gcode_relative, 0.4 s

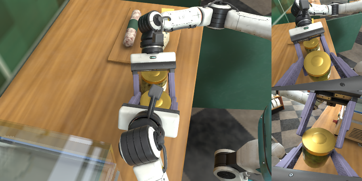R 465 32 1000, -22 79 -58, 96 27 0, 86. L 465 34 1057, 4 -82 -57, -100 -5 0, 87. Camera 394 440 1620, 18 -59 -79, -97 -25 -4

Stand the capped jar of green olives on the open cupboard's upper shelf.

T1 G91 G1 X0.0 Y0.0 Z0.0 A0.0 B0.0 C0.0 S76.1
T2 G91 G1 X0.0 Y0.0 Z0.0 A0.0 B-0.2 C0.1 S103.8
